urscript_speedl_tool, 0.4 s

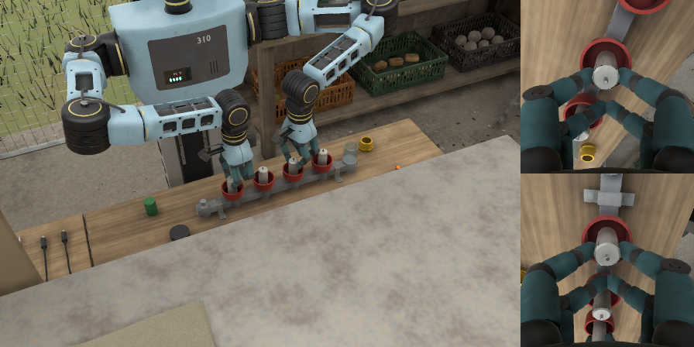R -85 889 880, 0 100 0, -45 0 89, 16, tips 19 -16 130, 19 16 130, -19 5 126, -19 -5 126. L 72 889 951, 0 100 0, -70 0 71, 17, tips 19 15 131, 19 -18 131, -19 -6 127, -19 4 127. Base. Camera 1783, -2 70 71, 100 3 0

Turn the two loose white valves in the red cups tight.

speedl(in_tool([0.001, -0.010, 0.000, 0.01, 0.01, 0.50]), a=5) # right
rq_move(251) # right
set_thumb([0.000, 0.000, 0.000]) # right
set_index([0.000, 0.000, 0.000]) # right
set_middle([0.000, 0.000, 0.000]) # right
set_ring([0.000, 0.000, 0.000]) # right
speedl(in_tool([0.001, -0.010, 0.000, 0.01, 0.01, 0.49]), a=5) # left
rq_move(250) # left
set_thumb([0.000, 0.000, 0.000]) # left
set_index([0.000, 0.000, 0.000]) # left
set_middle([0.000, 0.000, 0.000]) # left
set_ring([0.000, 0.000, 0.000]) # left
set_base([0.000, 0.000, 0.000])
